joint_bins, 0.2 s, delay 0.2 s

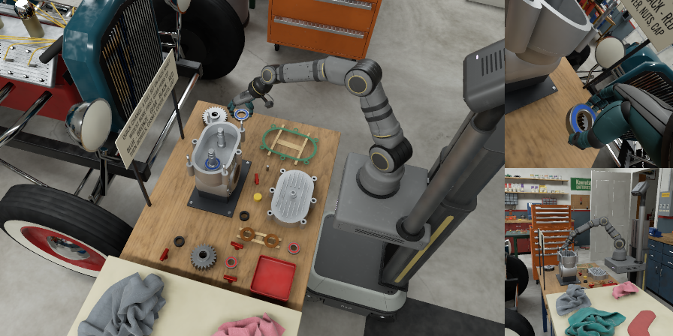R joints 33 31 18 89 21 31 -51, 589 -113 878, 1 0 -100, 97 26 1, 47, tips 13 10 105, 18 69 106, 3 69 105. Torso joints 460. Base. Camera 273 860 2028, 15 -54 -83, -96 -28 1

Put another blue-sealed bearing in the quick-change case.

116 121 128 115 121 146 142 100 128 128 128 128 128 128 128 128 128 128 128 128 128
